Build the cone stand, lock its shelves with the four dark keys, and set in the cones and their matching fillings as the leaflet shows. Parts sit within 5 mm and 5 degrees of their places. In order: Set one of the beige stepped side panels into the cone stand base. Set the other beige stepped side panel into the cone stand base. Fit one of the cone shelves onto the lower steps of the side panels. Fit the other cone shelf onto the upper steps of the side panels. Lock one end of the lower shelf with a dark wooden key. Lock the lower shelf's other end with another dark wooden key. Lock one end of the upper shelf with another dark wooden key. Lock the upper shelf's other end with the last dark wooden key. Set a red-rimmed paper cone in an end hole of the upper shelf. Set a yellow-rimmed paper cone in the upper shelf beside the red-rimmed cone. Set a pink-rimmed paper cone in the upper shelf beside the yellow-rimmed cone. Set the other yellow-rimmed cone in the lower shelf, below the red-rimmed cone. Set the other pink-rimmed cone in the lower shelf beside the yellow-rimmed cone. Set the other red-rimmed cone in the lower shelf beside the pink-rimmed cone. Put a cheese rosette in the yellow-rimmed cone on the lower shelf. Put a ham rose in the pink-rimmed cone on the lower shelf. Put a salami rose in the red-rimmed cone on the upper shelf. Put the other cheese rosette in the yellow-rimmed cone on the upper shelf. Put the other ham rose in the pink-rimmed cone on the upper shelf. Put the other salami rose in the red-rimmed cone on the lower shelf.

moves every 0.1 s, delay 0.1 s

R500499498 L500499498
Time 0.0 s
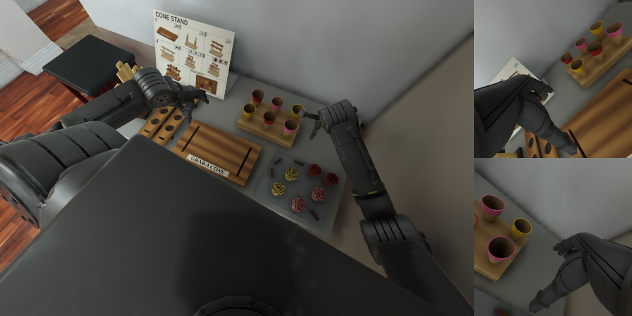C566 R571638348500600500551500586081t513490603i518589604m503590605r489590602l476588586e581606255 L466625355500600500449500414081t513510603i518411604m503411605r489410602l476412586e393586290 E531566

hold
Ri501500500r500491501l500498501
Rm501500500r500464495l502480506
Ri502500500m502500500r502446473l505455497
Rr502457456l506449473
Rl503468461
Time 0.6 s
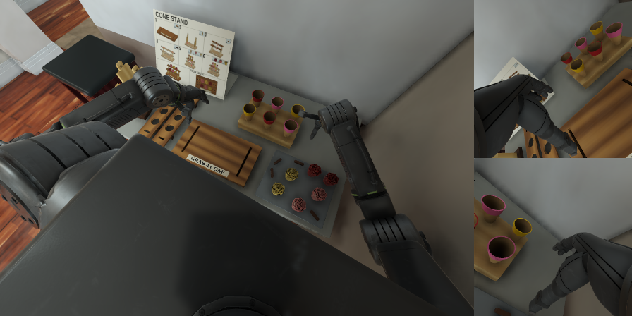C566 R571638348500600500551500586081t513490603i519589604m505590605r490542587l479553589e581606255 L466625354500600500449500414081t513510603i518411604m503411605r489410602l476412586e393586290 E531566

Rl502490471
Rl500500486
Rr500501496
Rl500501497 B500502500
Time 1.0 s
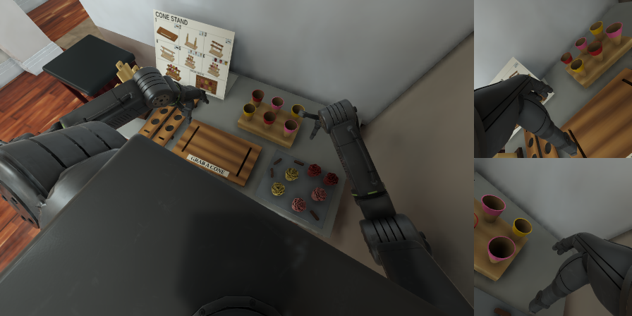C566 R571638348500600500551500586081t513489603i520589604m505590605r491533558l482532551e581606255 L466625354500600500449500414081t513510603i518411604m503411605r489410602l476412586e393586290 E531566

Rl500500499 B500506502
B499513504
B498520506
B498526507
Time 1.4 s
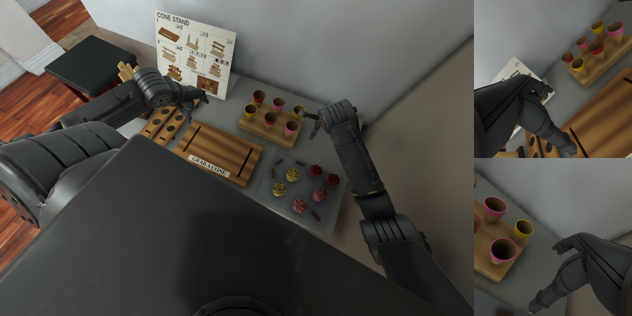C566 R570639348500600500551500586081t513489603i520589604m505590605r491534556l482533550e578606257 L466625355500600500449500414081t513510603i518411604m503411605r489410602l476412586e391586291 E531566

R497499500 B497532509
B497538510
B496544511
B496548513
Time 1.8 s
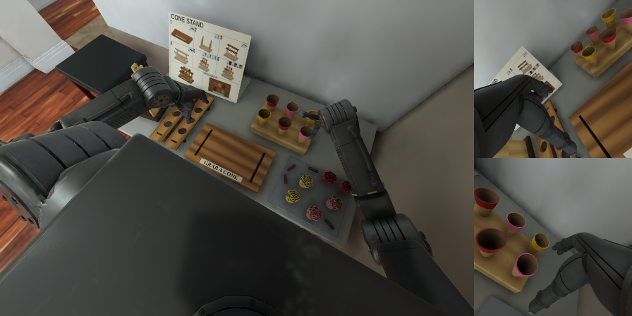C566 R571639348500600500551500586081t513489603i520589604m505590605r491534556l482532550e580606256 L466625355500600500449500414081t513510603i518411604m503411605r489410602l476412586e393586291 E531566

L499500500 B495552515
B495555516
B495559516
B495562517
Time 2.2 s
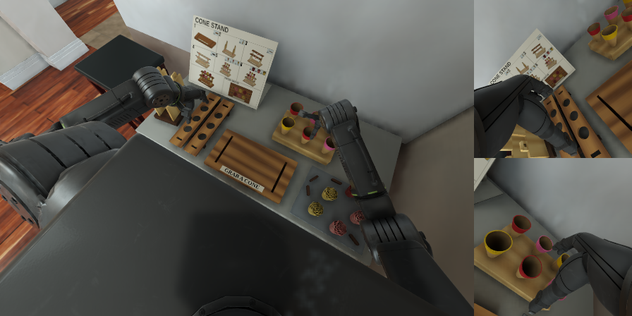C566 R571638348500600500551500586081t513489603i520589604m505590605r491534556l482532550e577606257 L466625355500600500449500414081t513510603i518411604m503411605r489410602l476412586e390586291 E531566

B494563517
B494564517
B494565518
B494565518
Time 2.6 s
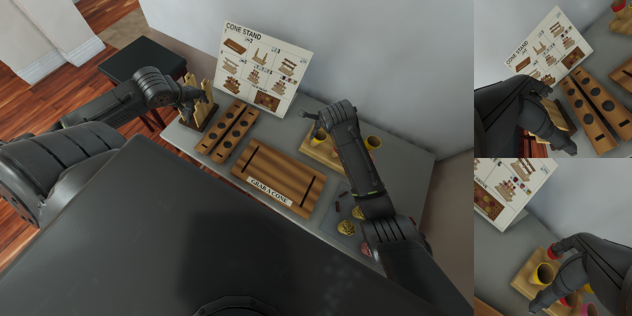C566 R571638348500600500551500586081t513489603i520589604m505590605r491534556l482532550e581606255 L466625355500600500449500414081t513510603i518411604m503411605r489410602l476412586e393586290 E531566

B494563518
B495561517
B495559516
B495557515
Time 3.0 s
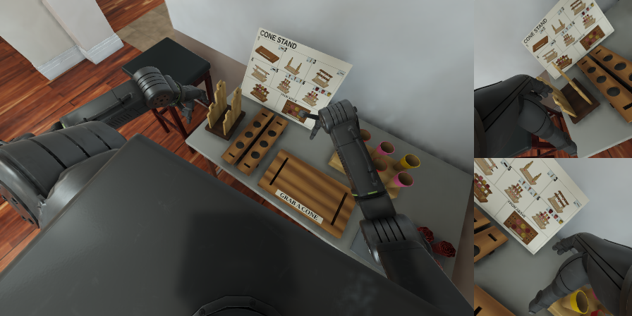C566 R571638348500600500551500586081t513489603i520589604m505590605r491534556l482532550e581606255 L467625354500600500449500414081t513510603i518411604m503411605r489410602l476412586e394587290 E531566

B495553514
B496549514
B496544512
B497539511
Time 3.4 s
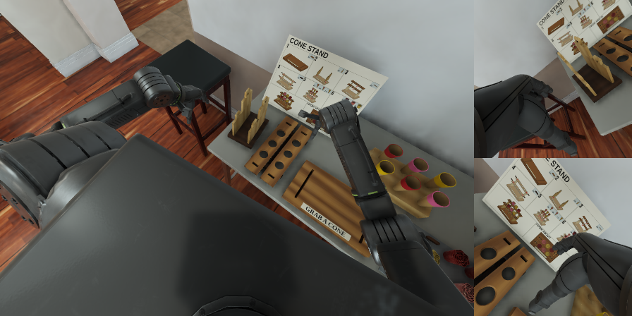C566 R572638347500600500551500586081t513489603i520589604m505590605r491534556l482532550e582606255 L467625354500600500449500414081t513510603i518411604m503411605r489410602l476412586e394587290 E531566

B497533509
B498527508
B498520506
B499514504
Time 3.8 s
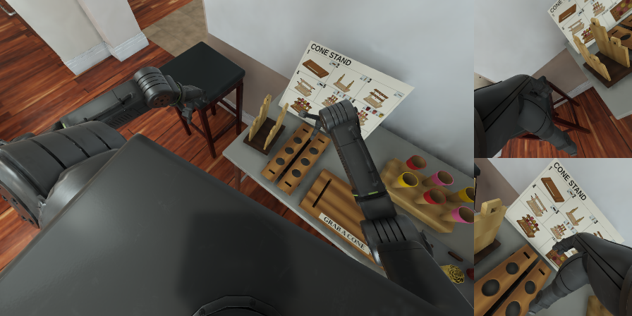C566 R572638347500600500551500586081t513489603i520589604m505590605r491534556l482532550e582606254 L467625354500600500449500414081t513510603i518411604m503411605r489410602l476412586e395587290 E531566

B499508502
hold
hold
hold
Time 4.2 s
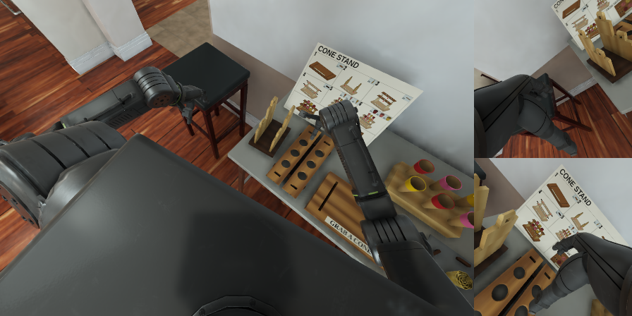C566 R572639348500600500551500586081t513489603i520589604m505590605r491534556l482532550e582606255 L467625354500600500449500414081t513510603i518411604m503411605r489410602l476412586e394587290 E531566

hold
hold
E498500
E484497
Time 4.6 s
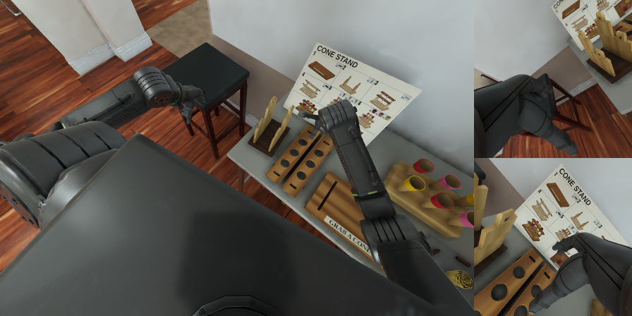C566 R571639348500600500551500586081t513489603i520589604m505590605r491534556l482532550e581606255 L466625355500600500449500414081t513510603i518411604m503411605r489410602l476412586e394586290 E531566

E458491
E424483
E392476
E367471
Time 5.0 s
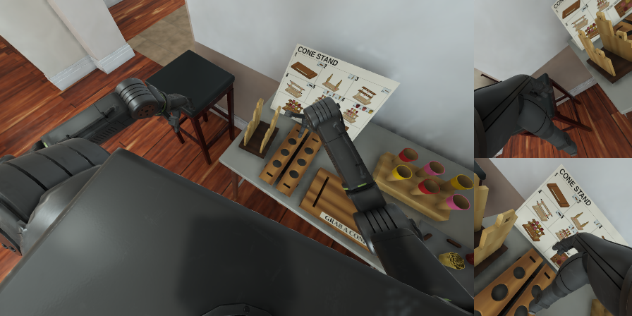C563 R542639361500600500528500596081t513489603i520589604m505590605r491534556l482532550e574607274 L439626341500600500472500404081t513510603i518411604m503411605r489410602l476412586e384587261 E516563

E354468
E353468
E365471
E389476
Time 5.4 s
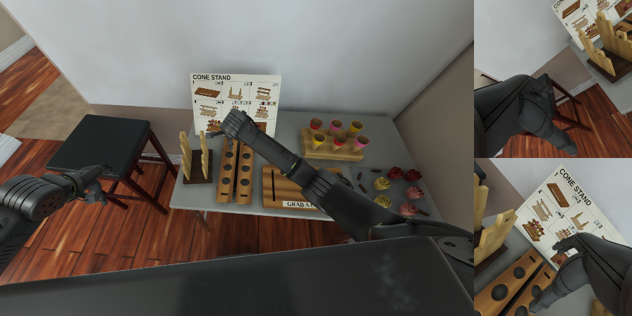C555 R464641361500600500467500595081t513489603i520589604m505590605r491534556l482532550e541608309 L391627286500600500533500405081t513510603i518411604m503411605r489410602l476412586e393589189 E481555

E422483
hold
hold
hold
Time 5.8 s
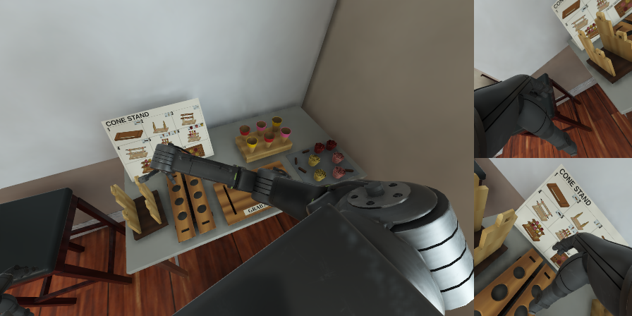C552 R433641347500600500444500583081t513489603i520589604m505590605r491534556l482532550e521609316 L382628255500600500556500417081t513510603i518411604m503411605r489410602l476412586e410589161 E466552

hold
hold
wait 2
R498494498502494498500t500505501i500492501m500495500e498493508
R494490496504488496500t500510501i500487501m500489500e496485516
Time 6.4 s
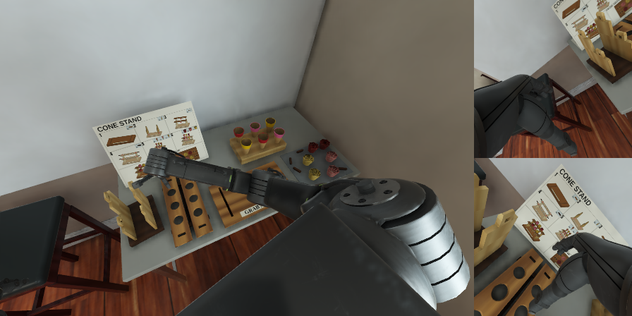C551 R431640346501600501440500580080t513492604i520584605m505587605r491534556l482532550e520609317 L382628254500600500557500418081t513510603i518411604m503411605r489410602l476412586e410589161 E466552

R491488495506483494500t500512501i500487500m500488500e494479521
R490490494506481493500t500513500i500489500m500488500e493478520
R490492493507480493500t500512500i500488500m500488500e492481516
R489493492507480493500t500512500i500488500m500488500
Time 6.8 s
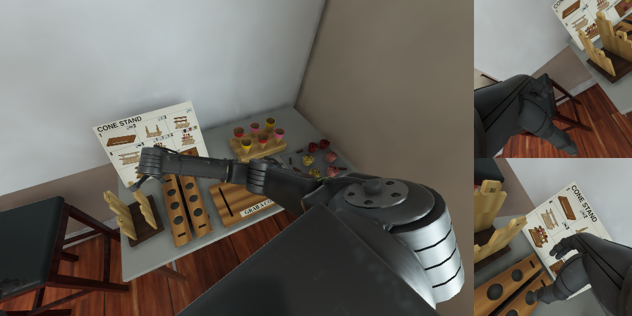C551 R428638344508599509426500567053t513506604i520570605m505573605r491534556l482532550e518602323 L382628254500600500557500418081t513510603i518411604m503411605r489410602l476412586e410589161 E466552

R489493492508480494500t500513500i500489500m500488500
R488494492508480494500t500510500i500495500m500490500
R488495492509479495500t500503500i500496500m500495500
R488495492509479496500t500503500m500497500
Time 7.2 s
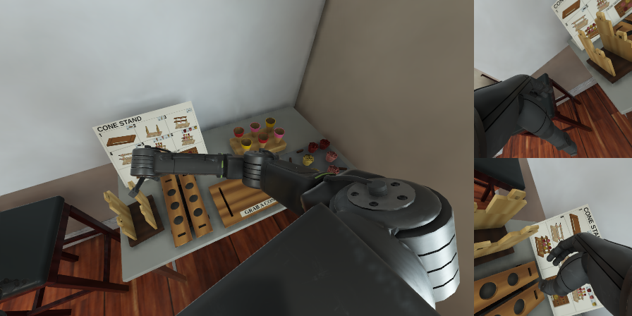C551 R423636342512597523410500544030t513518605i520559605m505560605r491534556l482532550e515598325 L382628254500600500557500418081t513510603i518411604m503411605r489410602l476412586e410589161 E466552

R489495491509479497500t500503499i500497499m500498499r500500499l501500499
R489496491509480497500t501514497i499493499m500493498r500500497l501501498
R489497491510480497500t500502500i500499500m500499500r500500499l501500500
R489497492510480498500t500498501i500502501m500501501
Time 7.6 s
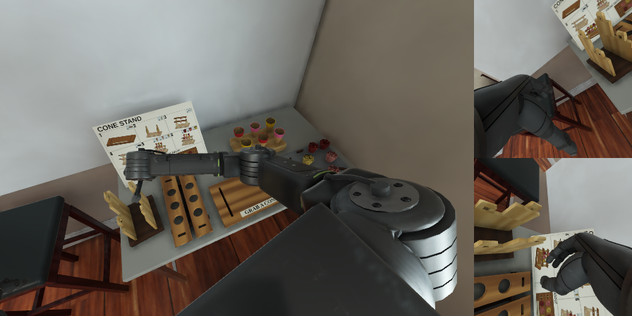C551 R419634339509593535403500524017t513526603i519555605m505556604r491534554l482533549e513596326 L382628254500600500557500418081t513510603i518411604m503411605r489410602l476412586e410589161 E466552

R489497492510479499500r500500501l500500501
R490498492510479500500
R490500492510479500500
R490501492510480501500
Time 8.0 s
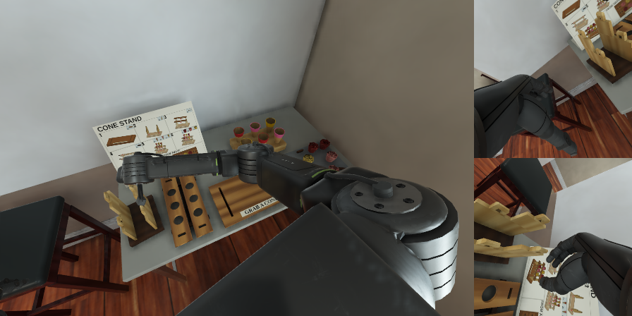C551 R415634337500588547400500499025t513521605i520558606m505558605r491534555l482533550e513594327 L382628254500600500557500418081t513510603i518411604m503411605r489410602l476412586e410589161 E466552

R490502492510480501500
R491504492510480502500
R492506493510479502500
R493509494510479503500
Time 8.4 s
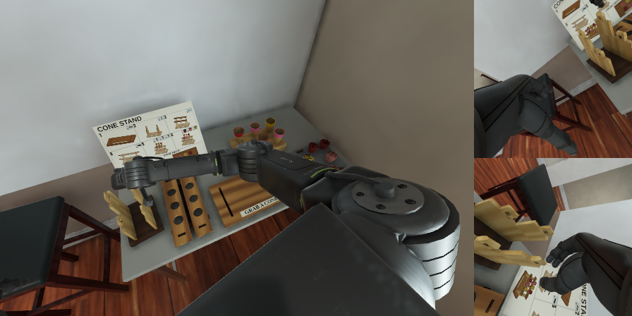C551 R411635335486582556403500475025t513521605i520558606m505558605r491534555l482533550e513593328 L382628254500600500557500418081t513510603i518411604m503411605r489410602l476412586e410589161 E466552

R494510495510479504500
R496513496509480505500
R498517497507484504500
R499521498505488503500
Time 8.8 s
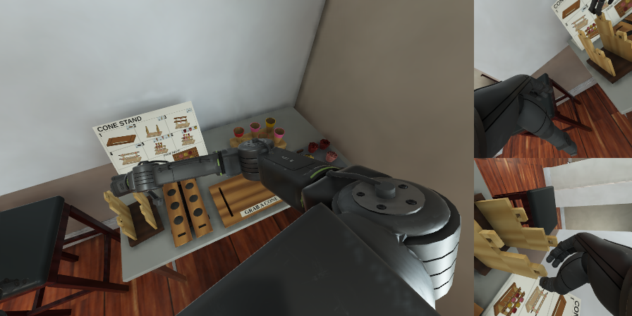C551 R408640333467573559412500452025t513521605i520558606m505558605r491534555l482533550e514593329 L382628254500600500557500418081t513510603i518411604m503411605r489410602l476412586e410589161 E466552

R500516498503493502500
hold
R501502499
hold
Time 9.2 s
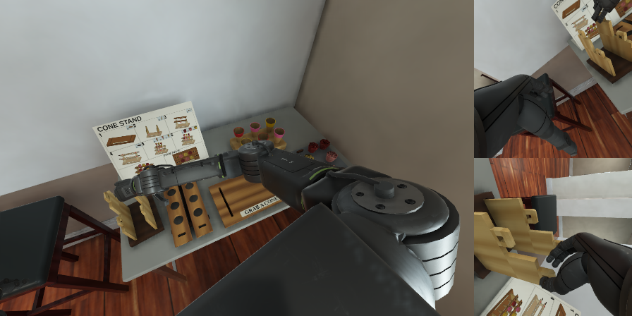C551 R407644333464572559415500448025t513521605i520558606m505558605r491534555l482533550e515594328 L382628254500600500557500418081t513510603i518411604m503411605r489410602l476412586e410589161 E466552

hold
hold
hold
R502499500
R503499500
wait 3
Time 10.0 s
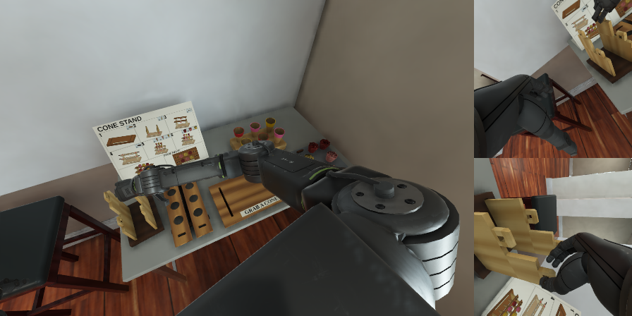C551 R407644333464572559415500448025t513521605i520558606m505558605r491534555l482533550e515595328 L382628254500600500557500418081t513510603i518411604m503411605r489410602l476412586e410589161 E466552

hold
R500505496
R499512494
R499518494
R500519496t500504500i500496500m500497500
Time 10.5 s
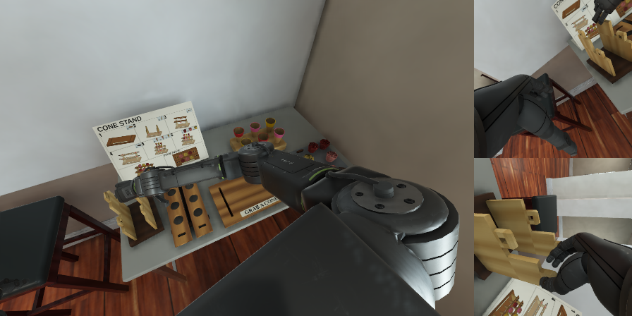C551 R407646332464572559415500448025t513521605i520558606m505558605r491534555l482533550e514596326 L382628254500600500557500418081t513510603i518411604m503411605r489410602l476412586e410589161 E466552

R501519498500500499500t500506500i500494500m500495500
R502517499t500506500i500494500m500495500
R502511500t500505500i500494500m500495500
R501505500t500505500i500494500m500495500
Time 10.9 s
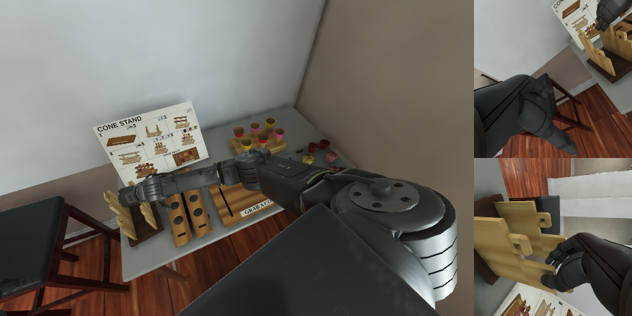C551 R407653332464572559415501448013t513527605i520552606m505553605r491534555l482533550e513599324 L382628254500600500557500418081t513510603i518411604m503411605r489410602l476412586e410589161 E466552

R501501500500500501500t500505500i500494500m500495500
Rt500505500i500493500m500494500
Rt500500499i500498499m500494499
Rt500505498i500496498m500498499
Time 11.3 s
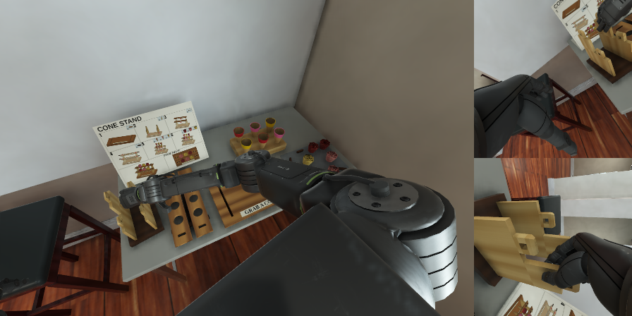C551 R407654332464572559415500448006t513528605i520547607m505547606r491534555l482533550e513599324 L382628254500600500557500418081t513510603i518411604m503411605r489410602l476412586e410589161 E466552

Rt501512496i499494497m500498498r500500499l500500499
Rt501518494i498492497m500496497r500500497l500500498
Rt502518494i498491497m499494497l501500498
R502498499l501500498
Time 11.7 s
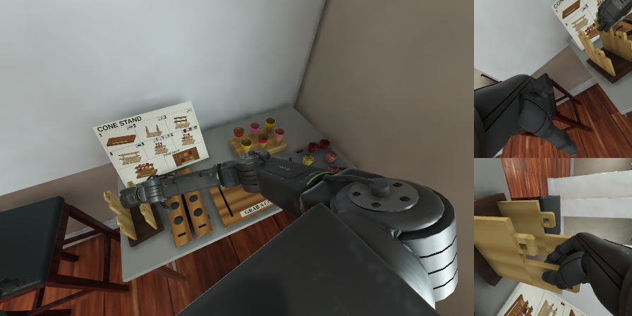C551 R407654332464572559415500448004t513530605i520547606m505548605r491534553l482533548e513599323 L382628254500600500557500418081t513510603i518411604m503411605r489410602l476412586e410589161 E466552

R502494499r500500498l501501498
R502489499i497490496m500493497r500500498
R501478500
R501471500r500500498l500500498
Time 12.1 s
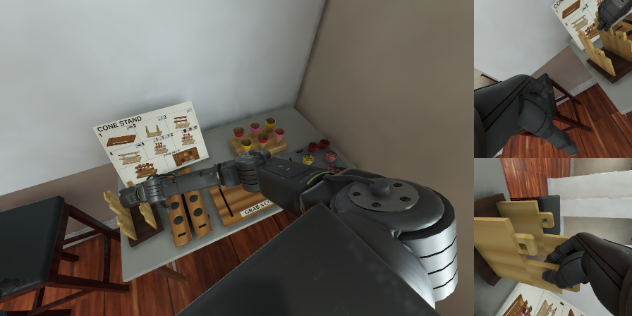C551 R407652332464572559415500448004t513530605i520547606m505547605r492534551l483534546e514598325 L382628254500600500557500418081t513510603i518411604m503411605r489410602l476412586e410589161 E466552

R501475500
hold
Rr500501498l500500498
hold
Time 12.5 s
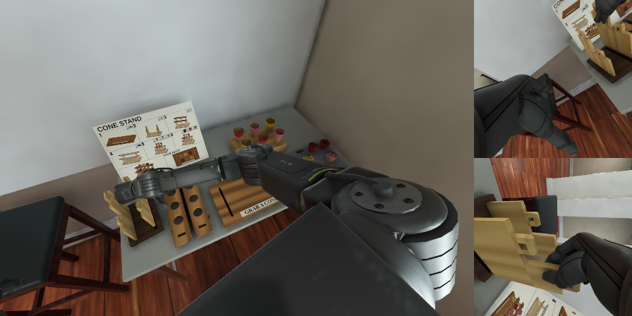C551 R407645332464572559415500448004t513530605i520547606m505547605r492534549l482534544e514596327 L382628254500600500557500418081t513510603i518411604m503411605r489410602l476412586e410589161 E466552

hold
R517498502
R533497504500501500500r500501499l500501500
R550496508499502500500
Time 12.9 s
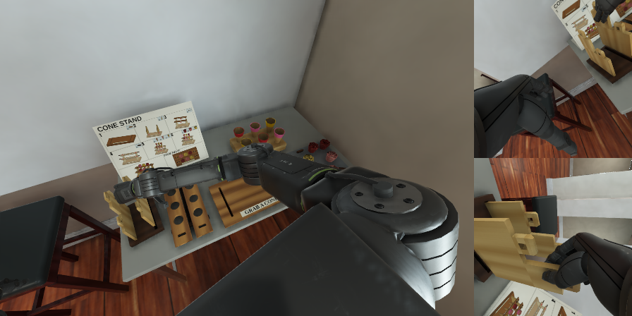C551 R411644332464572559415500448004t513530605i520547606m505547605r492535548l482534543e519596329 L383628254500600500557500418081t513510603i518411604m503411605r489410602l476412586e411589161 E466552

R560496510
R565496511499503500500
R568496511
R568496511499503500500
